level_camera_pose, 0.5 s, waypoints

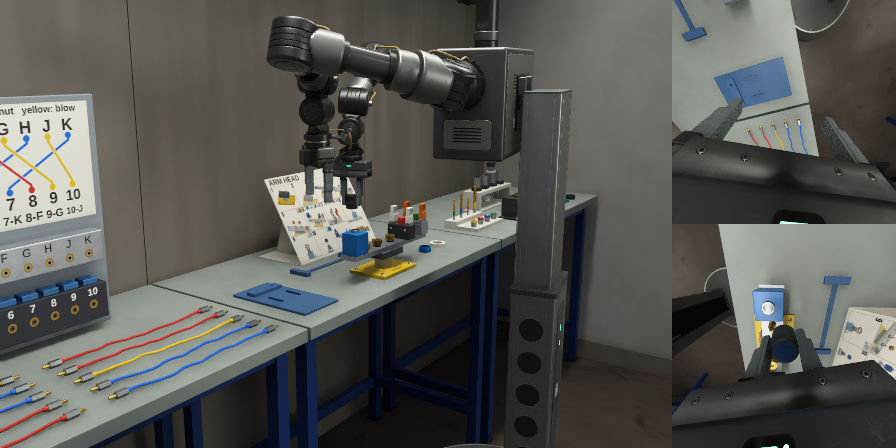R 42 380 1999, 0 100 0, -92 0 39, 33. L -47 310 1740, 0 100 0, 41 0 -91, 110. Base. Camera 613, 0 22 98, 100 1 0
R510595750500600500408500539033 L488578685500600500541500409110 B500500500

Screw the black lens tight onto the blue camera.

R513606741500600500408500539000
